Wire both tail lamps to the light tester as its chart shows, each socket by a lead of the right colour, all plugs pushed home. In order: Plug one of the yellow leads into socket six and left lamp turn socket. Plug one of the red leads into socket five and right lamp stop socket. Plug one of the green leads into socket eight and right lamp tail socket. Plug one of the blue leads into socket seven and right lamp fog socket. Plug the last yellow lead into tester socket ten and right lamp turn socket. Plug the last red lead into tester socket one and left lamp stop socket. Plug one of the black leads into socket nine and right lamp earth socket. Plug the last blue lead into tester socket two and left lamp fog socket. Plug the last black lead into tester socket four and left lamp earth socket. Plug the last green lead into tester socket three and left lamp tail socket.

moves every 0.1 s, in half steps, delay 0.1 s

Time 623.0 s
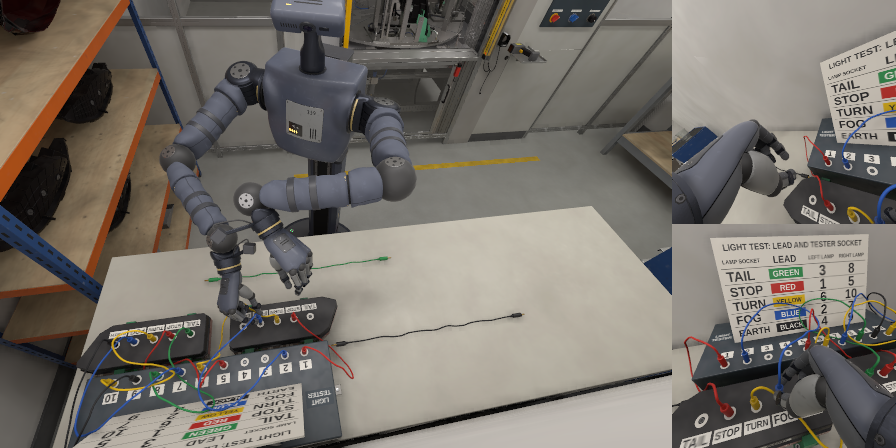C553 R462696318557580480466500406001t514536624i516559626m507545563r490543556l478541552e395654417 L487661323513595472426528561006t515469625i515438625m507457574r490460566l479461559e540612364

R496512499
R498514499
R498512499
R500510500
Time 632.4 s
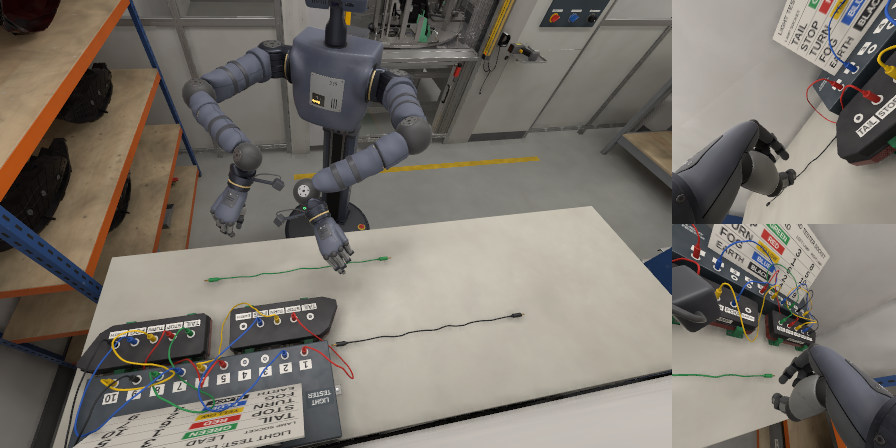C553 R441680378487599505461499408006t515531624i515562626m506543574r490540566l479539559e406628460 L517680350549584478483534593006t515469625i515438625m507457574r490460566l479461559e558616408

B482500500
B494500502
B500500510
B501500522
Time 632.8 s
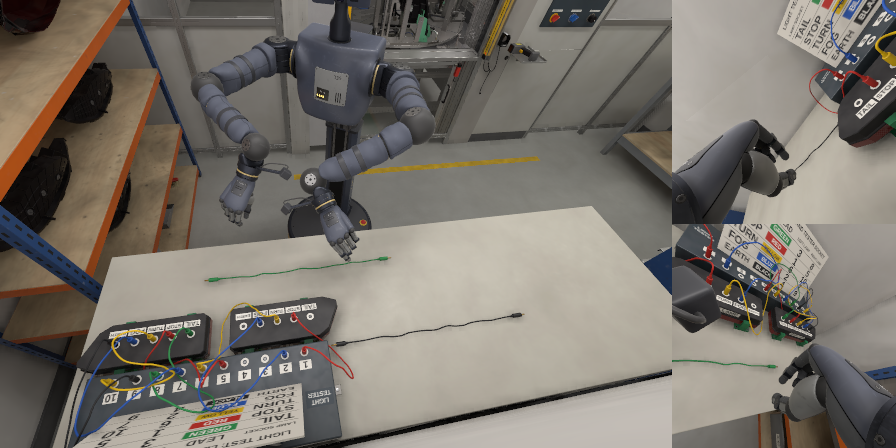C553 R444680384487599504462499408006t515531624i515562626m506543574r490540566l479539559e410628469 L520680357549584478483534592006t515469625i515438625m507457574r490460566l479461559e562616417

R504498499 L504500501 B500500536
R509494504 L510496506 B500500548
B500500558
R504500499 B500500565
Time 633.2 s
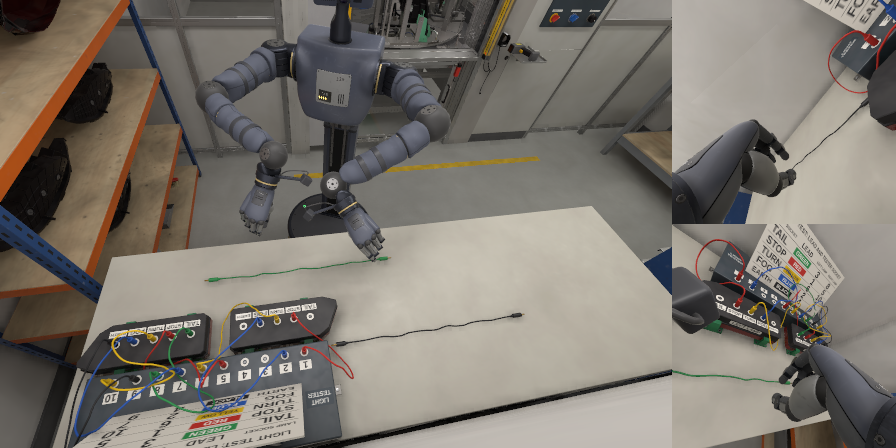C553 R463680376487599503473499404006t515531624i515562626m506543574r490540566l479539559e417628458 L542680359551584484472534590006t515469625i515438625m507457574r490460566l479461559e574616422

B500500571
L500500500 B500500574
B500500574
R503498503 L503498503 B500500572
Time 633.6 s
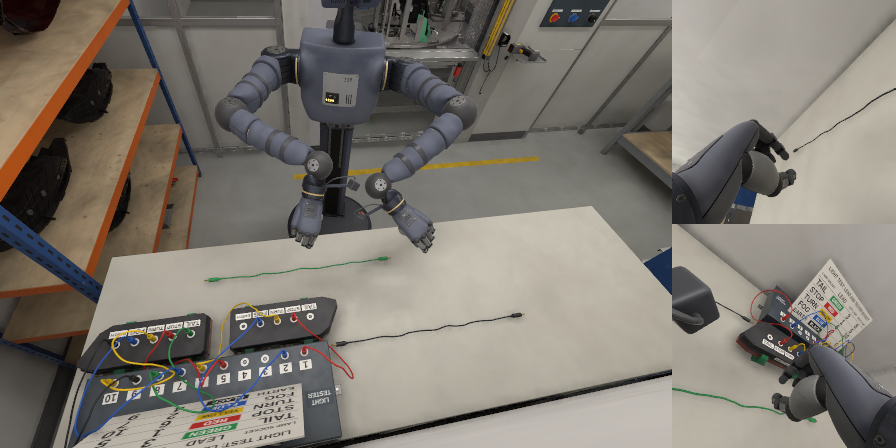C553 R498680368486599500495500400006t515531624i515562626m506543574r490540566l479539559e435628439 L580680368553584496453534582006t515469625i515438625m507457574r490460566l479461559e596616437

B500500567
B500500560
R496500499 B500500551
L496498499 B500500541
